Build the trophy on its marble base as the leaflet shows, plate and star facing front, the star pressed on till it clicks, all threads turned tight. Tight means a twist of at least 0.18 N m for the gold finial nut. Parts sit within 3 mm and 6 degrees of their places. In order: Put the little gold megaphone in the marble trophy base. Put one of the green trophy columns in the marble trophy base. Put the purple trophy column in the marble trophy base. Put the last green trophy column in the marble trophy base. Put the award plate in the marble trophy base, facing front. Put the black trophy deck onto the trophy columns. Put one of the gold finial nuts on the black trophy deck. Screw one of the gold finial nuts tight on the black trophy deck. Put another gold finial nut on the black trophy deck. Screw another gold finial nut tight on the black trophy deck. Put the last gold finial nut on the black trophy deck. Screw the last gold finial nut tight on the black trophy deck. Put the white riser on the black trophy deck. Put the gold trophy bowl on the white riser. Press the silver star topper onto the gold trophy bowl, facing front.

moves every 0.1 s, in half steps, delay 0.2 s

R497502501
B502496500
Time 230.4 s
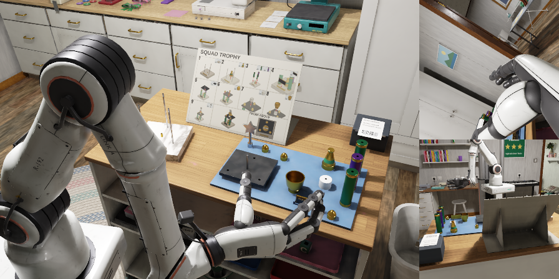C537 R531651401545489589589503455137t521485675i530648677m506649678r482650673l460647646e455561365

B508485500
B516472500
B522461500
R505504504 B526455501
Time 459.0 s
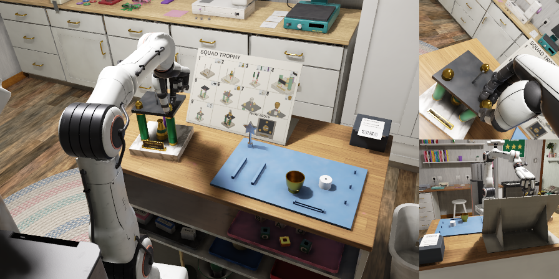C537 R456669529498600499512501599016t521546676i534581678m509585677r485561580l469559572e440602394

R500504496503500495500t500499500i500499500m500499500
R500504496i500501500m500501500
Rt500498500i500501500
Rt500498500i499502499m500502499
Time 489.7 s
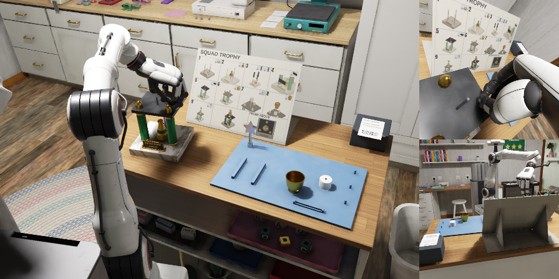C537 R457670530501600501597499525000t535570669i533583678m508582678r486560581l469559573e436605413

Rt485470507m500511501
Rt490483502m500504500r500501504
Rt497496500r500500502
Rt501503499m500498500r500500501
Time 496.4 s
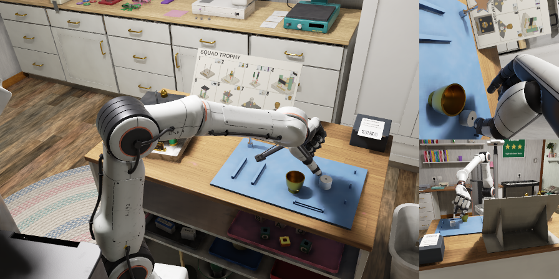C537 R574696474554584503495500600040t521524676i521609678m509562605r486557594l469556585e458604398

R527530486
R512518493499498497500
hold
hold
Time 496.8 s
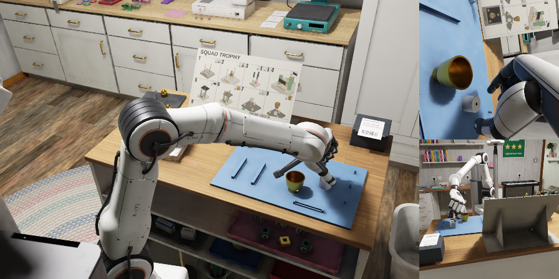C537 R581702471555583506490500599040t521524676i521609678m509562605r486557594l469556585e465606400

hold
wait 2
R496502503
hold
hold
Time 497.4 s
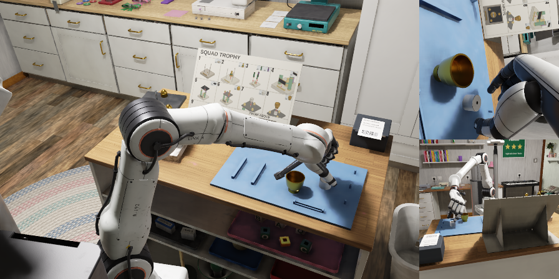C537 R581702471556583505490500600040t521524676i521609678m509562605r486557594l469556585e464606400

R497500501
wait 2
R496518498t500506500i500496500
R493534497
R495542497i500496500
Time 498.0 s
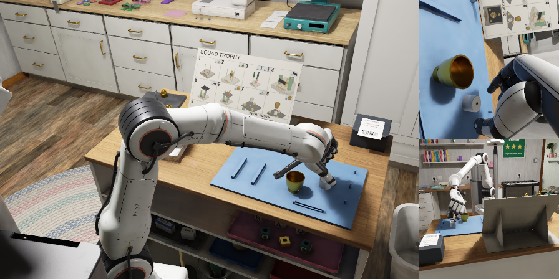C537 R581702471556583505490500599040t521524676i521609678m509562605r486557594l469556585e465606400

R496534498t500504500i500496500
R498522499t500504500i500496500
Ri500496500
R497502501t500503500i500496500
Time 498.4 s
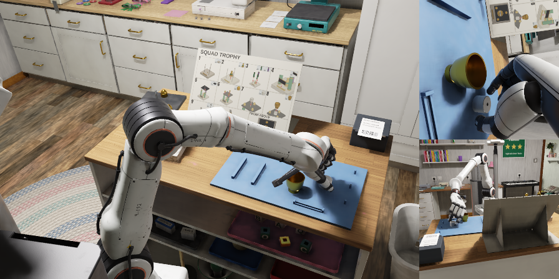C537 R580710470555583505490500600031t521531676i522604678m509562605r486557594l469556585e467607400

Rt500503500i499496500
Rt500503500i499496500
Rt500503500i500496500
Rt500503500i500495500
Rt500503500i500495500
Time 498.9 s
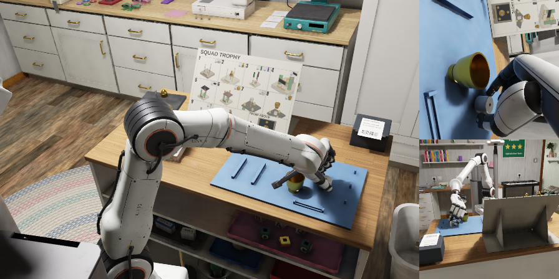C537 R580710471556583505490500600023t521536676i521598678m509562605r486557594l469556585e467607400

Rt500504500i500495500
Ri500495500
R498498499t500499500i500499500
R497484501t501506499i501493498m500500499r500500499l501500499
R495464502t501513497i502486496m500500495r500500496l501501496
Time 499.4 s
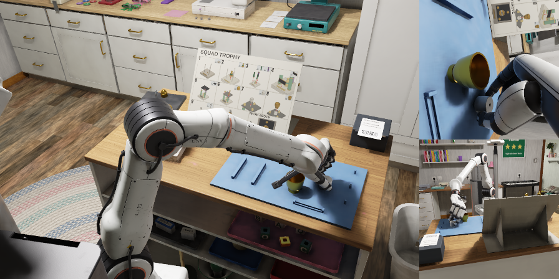C537 R580710471556583505490500599018t521539677i522594679m509562605r486557594l469556585e467607400

R483438507500496500500t501519495i502482495
R468422516500490500500m500500495r500500496l501501496
R446424525500486500500t502519495i502483495m500500496r500500496l501501497
R430434531500484500500m500500496r500500496l501501497
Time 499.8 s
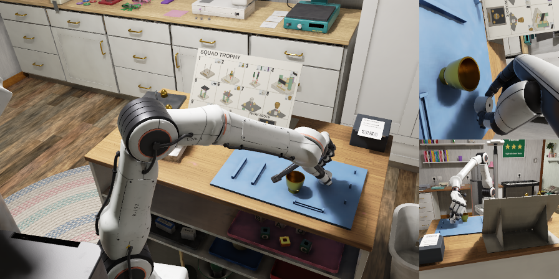C537 R578700472556583507488500599016t521539676i522591678m509562601r486557590l470557581e460605398

R420446537500480500500m500500496r500501496l500501497
R411454542499478502500m500500496r500501496l500500497
R410464543499480502500m500500496r500501496l500500497
R406468543499478502500m500500496r499501496l500501497
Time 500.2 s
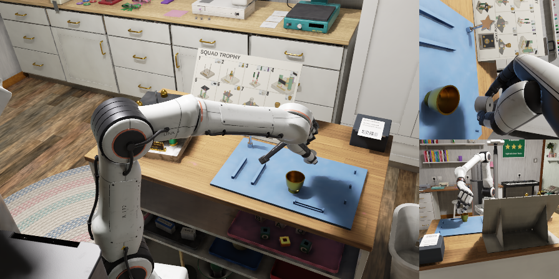C537 R562686479555582514475500597016t521540676i522592678m509562596r486558585l470558577e449602394

R406472543499476502500m500501496l500501497
R408472544501474503500r499502498
R405472545501474503500
R406472543501474503500m500501499r500502498l500501499
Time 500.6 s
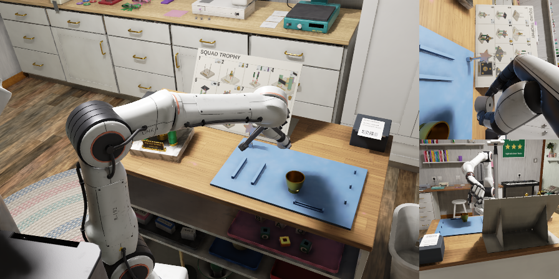C537 R542678489552582523459501591016t521540676i522592678m509563591r486559581l469559573e441602390

R405472545501472503500
R408472544501472503500
R408472544499474502500
R410472543499474502500
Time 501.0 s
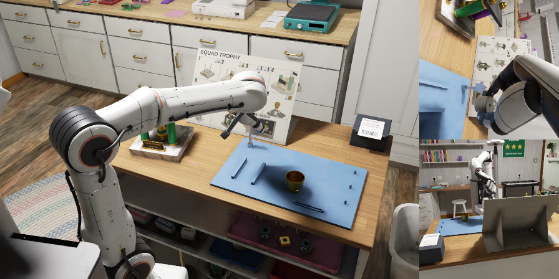C537 R522671499547582533442501581017t521540676i522592678m509564589r486561579l469560572e437602387

R408472544501472503500
R408472544501472503500
R407470546501474503500
R409472545501474503500
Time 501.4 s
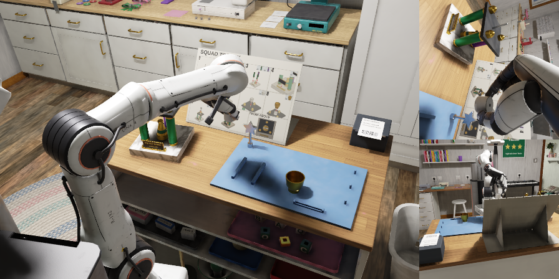C537 R502665509540582541427501569017t521540676i522592678m509564589r486561579l469560572e436602386

R409472545501474503500
R408472544501476503500
R408472544501476503500
R407472546501478503500
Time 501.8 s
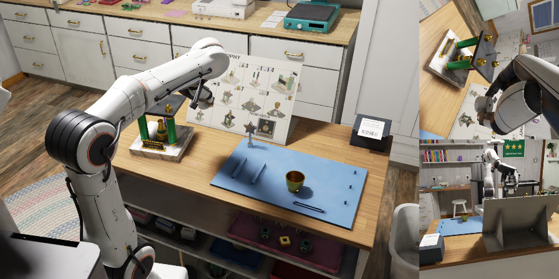C537 R482658519531583547416501554017t521540676i522592678m509564589r486561579l469560572e438602387

R409472547501480503500
R407476546503480504500
R409482545504482502500
R415490543502484501500
